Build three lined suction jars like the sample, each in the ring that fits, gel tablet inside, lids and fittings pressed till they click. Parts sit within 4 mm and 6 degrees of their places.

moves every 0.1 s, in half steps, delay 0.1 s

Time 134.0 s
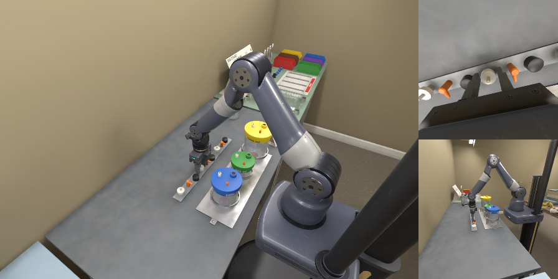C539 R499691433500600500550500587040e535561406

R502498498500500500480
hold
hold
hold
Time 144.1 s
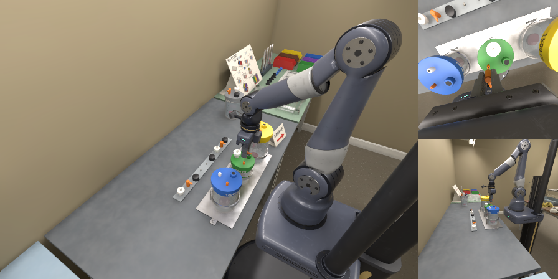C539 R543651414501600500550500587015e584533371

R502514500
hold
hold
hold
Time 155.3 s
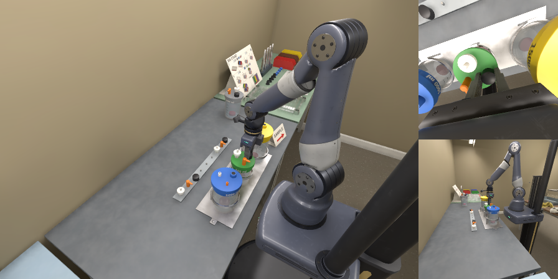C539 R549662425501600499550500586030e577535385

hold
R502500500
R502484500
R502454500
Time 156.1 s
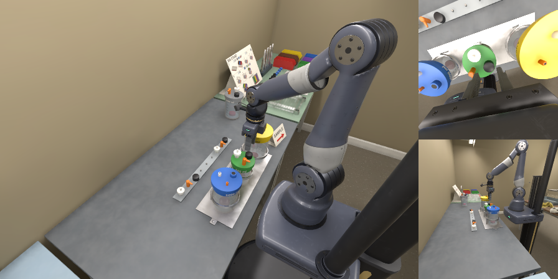C539 R549646425501600500550500586040e584533373

R412472468
R395494461
R395506459
R405508463
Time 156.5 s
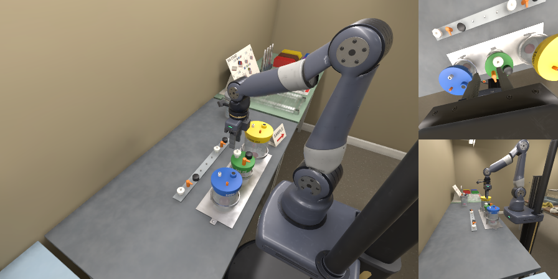C539 R530640418502600500550499586040e583533372

R416518469
R420538472499498504500
R416554469
R409564466
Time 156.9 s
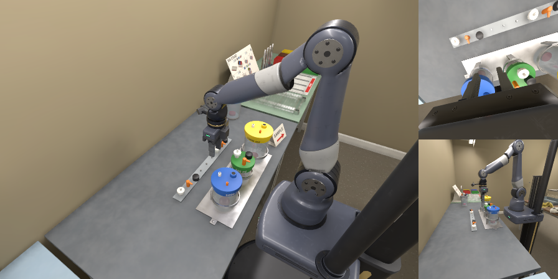C539 R511646411501600500550500587040e571535378

R405572465
R405576465
R409578466
R414582469
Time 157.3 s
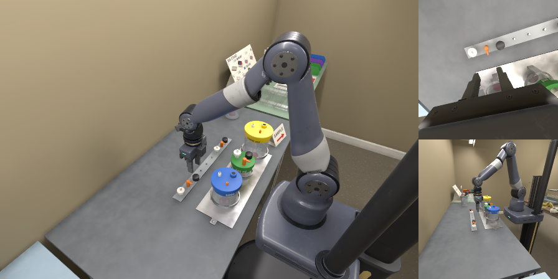C539 R491661404501600500550499587040e551542382

R435578476
R462570485
R485552493
R496536497
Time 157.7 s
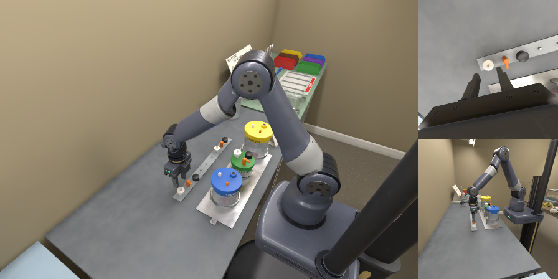C539 R479676399501600500550500587040e533553383

R500520500
R502508500
hold
hold
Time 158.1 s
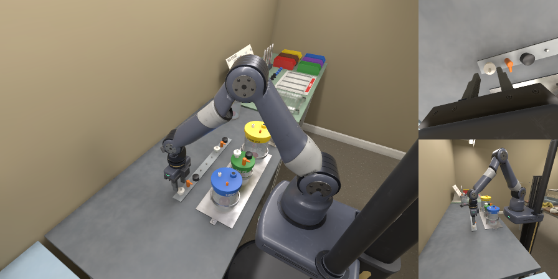C539 R478680399500600500550500587040e530556384

hold
hold
hold
R504498501
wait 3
R504508503
R505520505
R505536505
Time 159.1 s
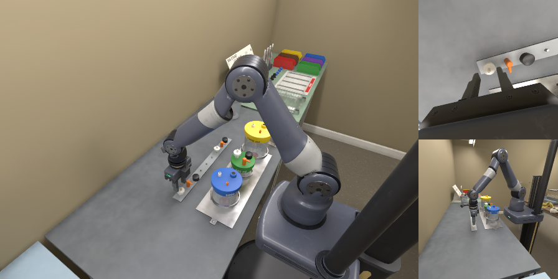C539 R479681399500600500550500587040e530556384

R504544503502502500500
R502538500
R502526498500500500500
R502512500
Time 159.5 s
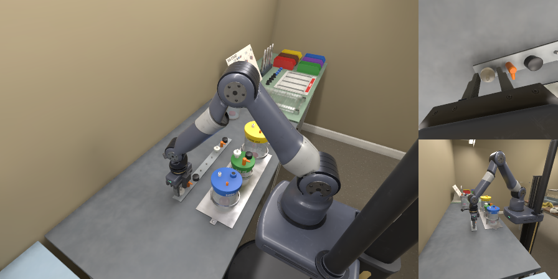C539 R479690400500600501550499586040e525561386

hold
hold
R502498500500500500480
hold
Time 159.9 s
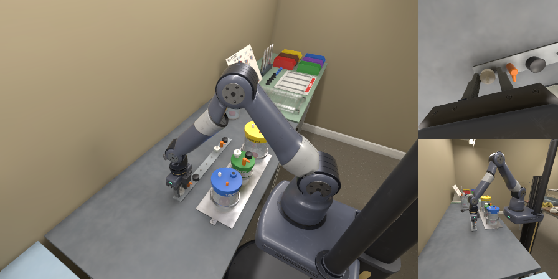C539 R479691400500600500550499587039e524562386

hold
hold
hold
hold
R502464500
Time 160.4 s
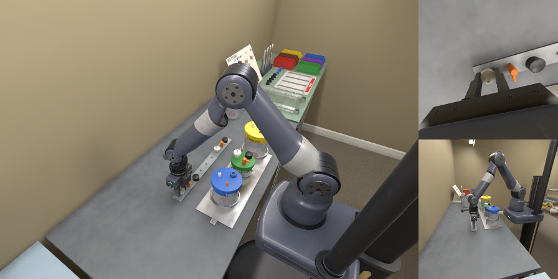C539 R479691400501600500550499587030e524562386

R506428499
R525400494
R544386491
R561384488
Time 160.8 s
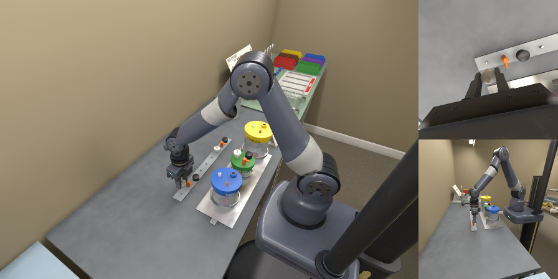C539 R482675399500600501550499587030e533554384

R571388488
R580392485
R584402484
R595422482
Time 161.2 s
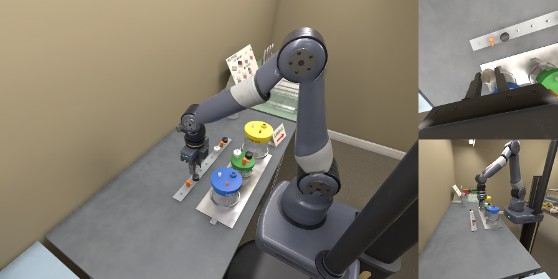C539 R498651396500600501550500587030e556539377

R601448481
R584486484
R557516490
R527528497
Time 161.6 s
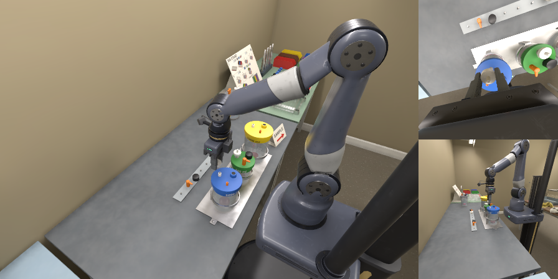C539 R516643392500600501550500587030e579533370

R508524501
R502514502
hold
hold
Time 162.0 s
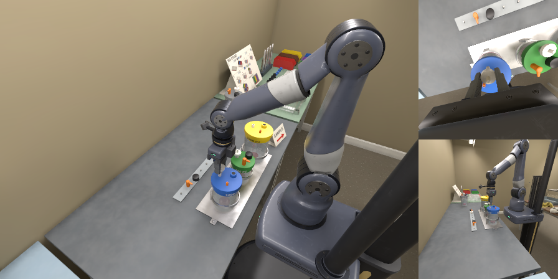C539 R518647392501600500550499587030e578533371

hold
hold
hold
R500500500
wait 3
R500502502
R500504502
hold
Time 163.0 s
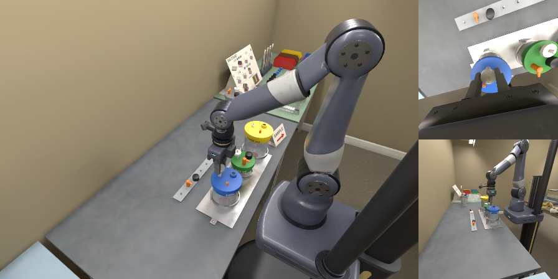C539 R518647392501600500550499587030e578533371

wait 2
R502500500
R502504500
R500506500
R500510502
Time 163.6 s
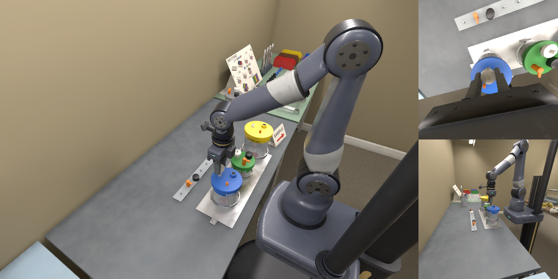C539 R518648392501600500550499587030e577533371

R500510502
R502510500
R502512500502500502500
R500512500
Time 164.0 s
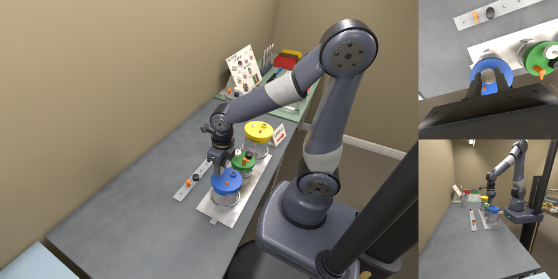C539 R518650392501600500550499587030e575534372

R500510502500500500500
R500510502
R500514502
R500518502
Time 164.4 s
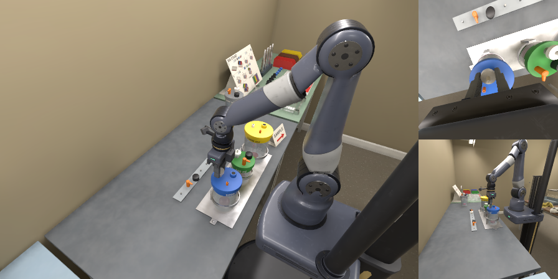C539 R518652392500600501550499587030e574534372

R500522502
R500500502
hold
hold
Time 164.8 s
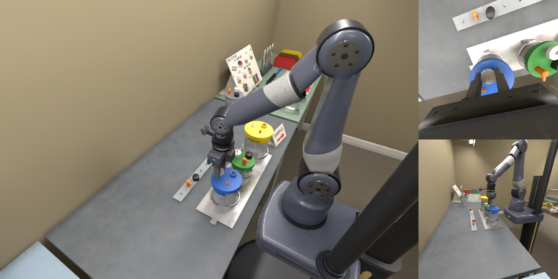C539 R518652392500600501550499587030e574534372

hold
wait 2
R500500500500500500510
hold
hold
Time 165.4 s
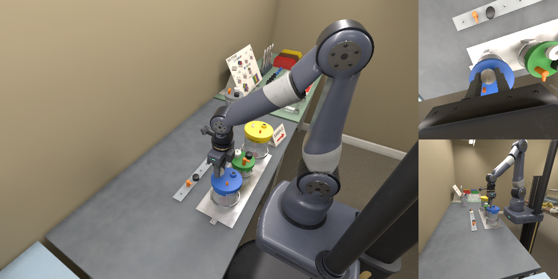C539 R518652392500600501550499587036e574534372

hold
R502494500
R502472500
R502446502
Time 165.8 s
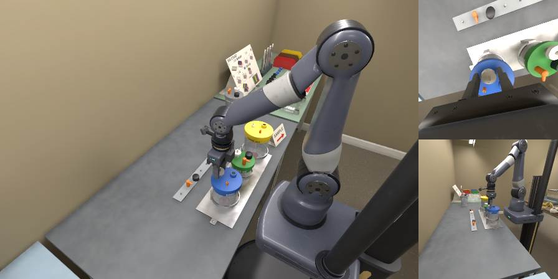C539 R518651392501600501550499587040e574534372

R497432504
R488432508500500500495
R471460517
R457498527500500500495
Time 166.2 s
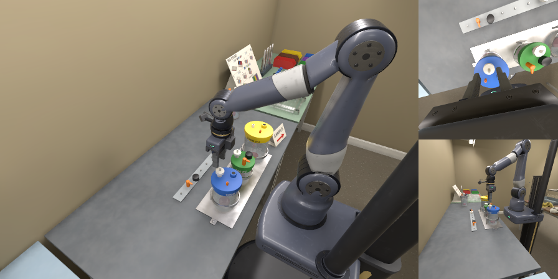C539 R516638393500600501550499587035e582533369

R446532531
R444554533500500500497
R439572536
R434584539
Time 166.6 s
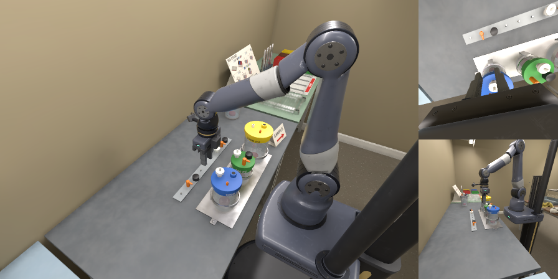C539 R504646400501600501550499587030e569535374

R434590539500500502500
R437588538500500502497
R448584532
R459584525
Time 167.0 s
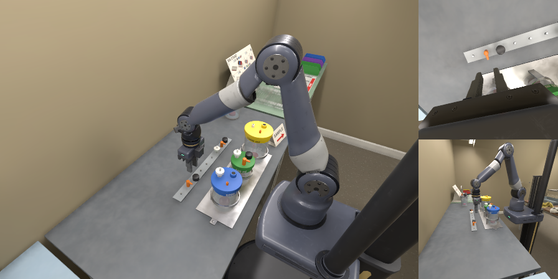C539 R490665408501600500550500587027e547544384

R477572514
R491558505
R500540500
R502528500
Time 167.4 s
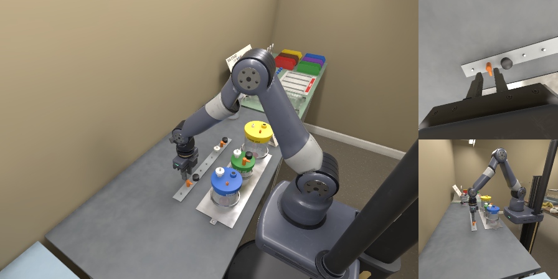C539 R485680410500600500550500587027e534554390

R502514500
hold
hold
hold
hold
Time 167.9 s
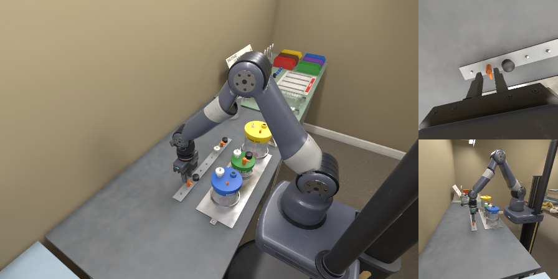C539 R485682410500600500550500587027e532556391

R504498501
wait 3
R504520501
R504542501
R504544501
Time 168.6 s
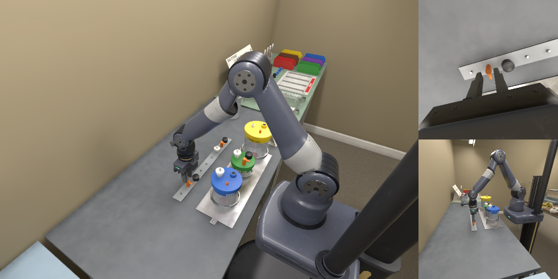C539 R485684411500600500550500587027e531557391

R502532500500502500500
R502516500
R502502500500500500500
hold
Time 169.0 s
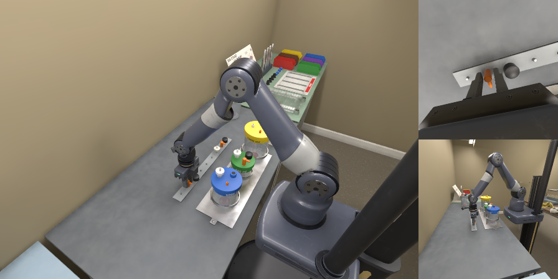C539 R486691411500600500551500586027e527561393

R502498500500500500473
hold
hold
hold
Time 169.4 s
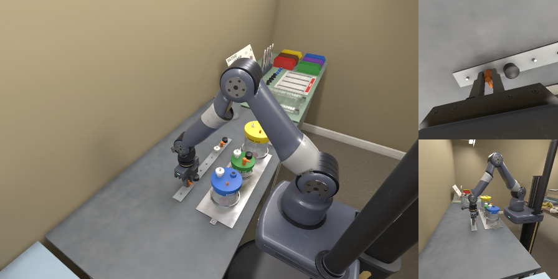C539 R486691411500600500551500586016e527561393

hold
hold
R502468498
R502434498
R504404499
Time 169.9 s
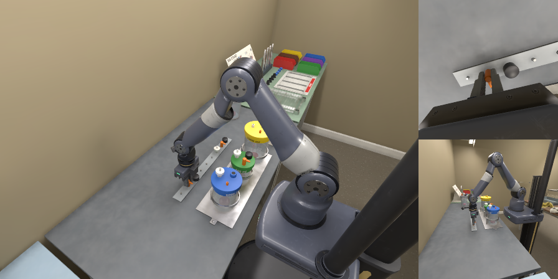C539 R486689411501600500551500586015e529560392

R509396495
R523400484
R539410472
R553414463
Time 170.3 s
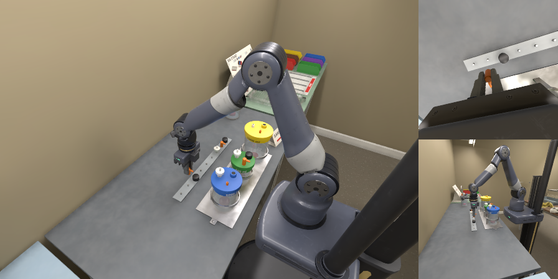C539 R488668409500600501551500586015e542548386

R561408454
R564404450
R563406452
R560424458
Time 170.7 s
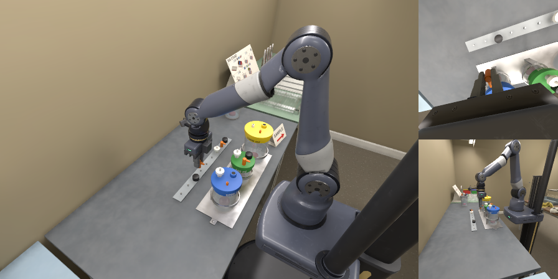C539 R500648400500600501551499586015e562537377

R556448459
R563472452
R572492446
R565512451
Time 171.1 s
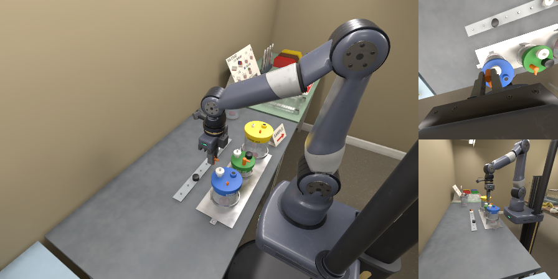C539 R513636390500600501551499586015e582533369

R549526462
R528540479
R514548492
R504542499
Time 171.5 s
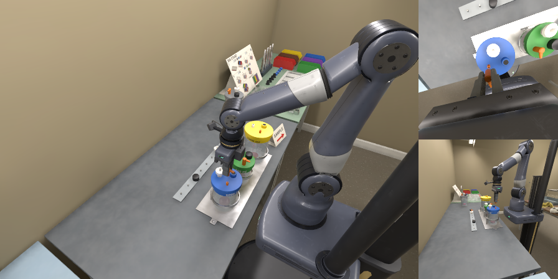C539 R524641381500600501551499586015e590532367

R500528500
R500514500
hold
hold
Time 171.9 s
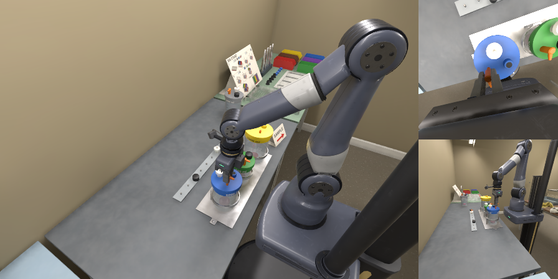C539 R524648381500600501551499586015e585532368

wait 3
R500500502
hold
R500500502
hold
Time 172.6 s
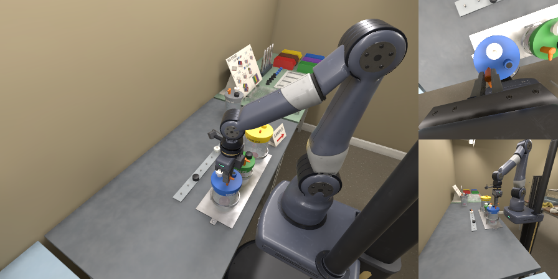C539 R524648381500600501551499586015e585533368

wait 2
R500502500
hold
R502502502
hold
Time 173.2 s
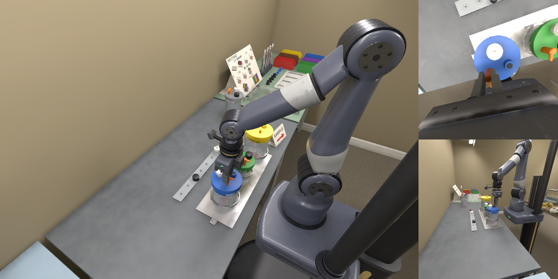C539 R524648381500600501551499586015e584533368

hold
hold
R502498500500498502500
R504500501500496502500
R504504503
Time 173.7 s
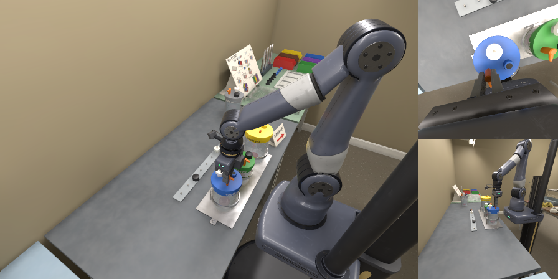C539 R524648381500600500550500587015e585533368

R500508502
R500510500
R500512500
R502512502
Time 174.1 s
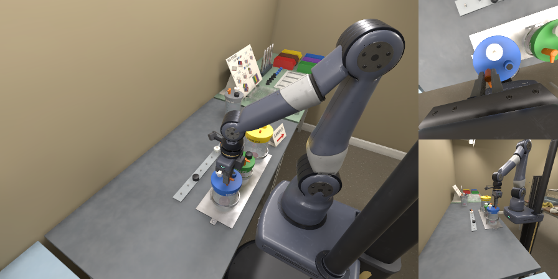C539 R524650381500600500549500587015e584533368

R502512500
R502512500
R500510502
R500514502
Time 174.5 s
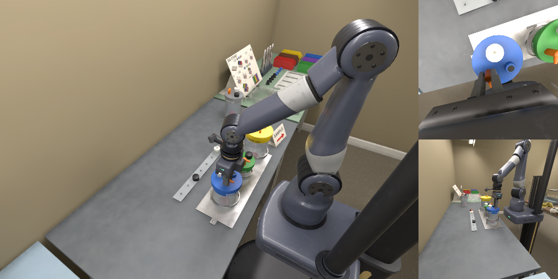C539 R524652381499600500549500587015e582533368

R500518502
R502520502
R500500502
hold
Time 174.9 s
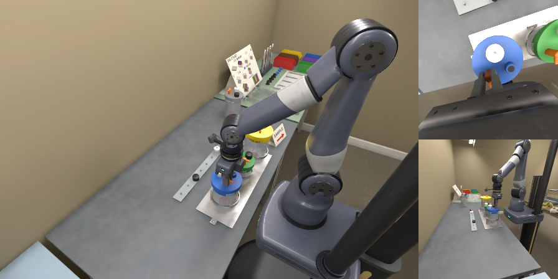C539 R524653381499600500549500587015e581533369

hold
hold
hold
hold
R502500500500500500510
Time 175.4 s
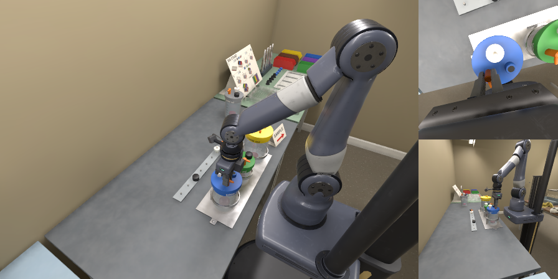C539 R524652381500600500549500587015e581533369

hold
hold
hold
R502494500
R502464500
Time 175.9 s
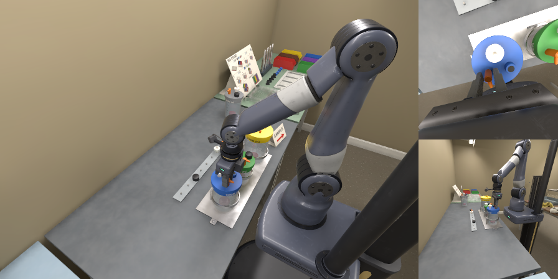C539 R524653381500600500549500587025e581533369

R500436502
R494428511
R486438522500502500506
R471468540498506500500
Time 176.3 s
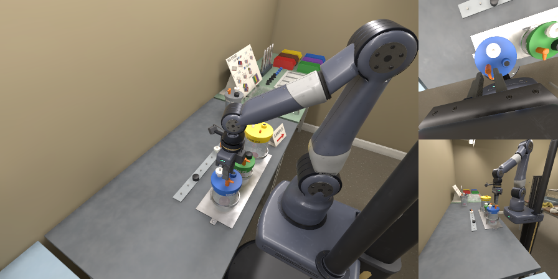C539 R524642382499600500549500587025e590532367

R458498556498508500510
R446508568500508498500
R443508573502510500500
R448530568502510500500
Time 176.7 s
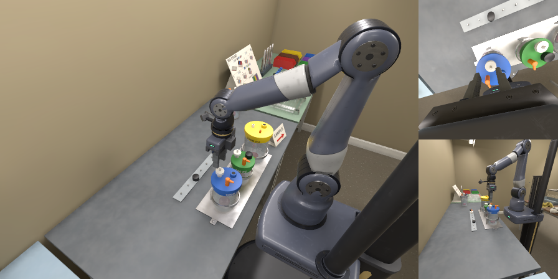C539 R515638393500600499554501584035e581533370

R453560563500508500503
R452584565500508500500
R450592568502510500500
R448596566502510500500
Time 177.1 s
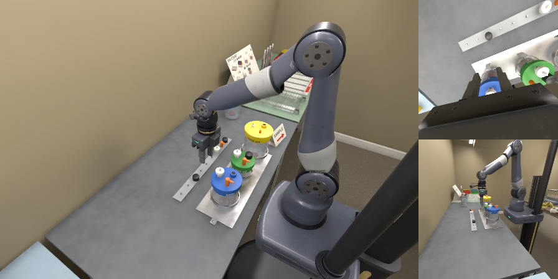C539 R504649407500600499559501581038e563537379

R453596559502508502500
R468592541502506502500
R484582524
R492576509
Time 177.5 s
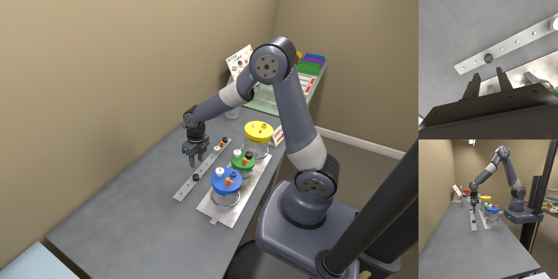C539 R494670419500600500564500577038e544548392

R498564502
R502546498
R502528498
R502514500
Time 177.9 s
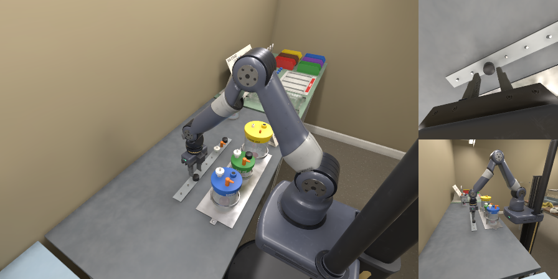C539 R493684420500600500564500577038e535556397

hold
hold
R502498498
hold
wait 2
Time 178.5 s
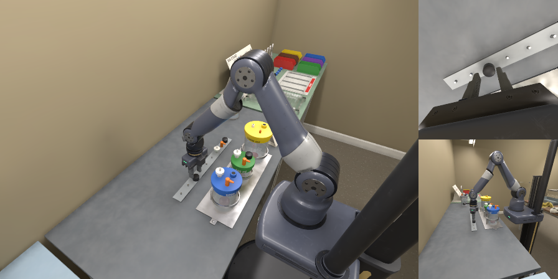C539 R493686420500600500564500577038e535557397

R502498498
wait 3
R504518501
R504536501500500498500
R504536501
R502524500
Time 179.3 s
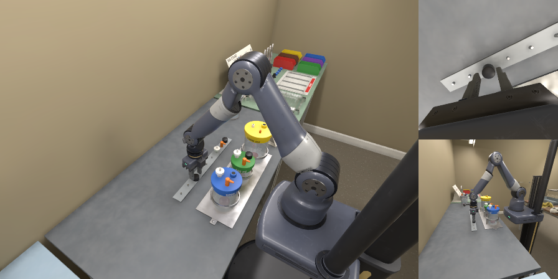C539 R494690420500600500564500577038e532559398

hold
R502502500
R502500500500500500481
hold
